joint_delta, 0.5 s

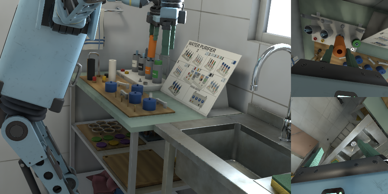R joints 9 110 27 126 -64 91 -112, 334 -371 353, -1 0 -100, 42 91 0, 110. L joints 125 60 -107 75 -89 92 26, 534 509 261, -1 14 -99, 21 -97 -14, 39. Torso joints 463. Base. Camera -30 -1491 543, 25 93 -28, 97 -24 6

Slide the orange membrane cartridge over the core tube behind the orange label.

R500501500500500500500500 L487520515473531483461490 B500500500
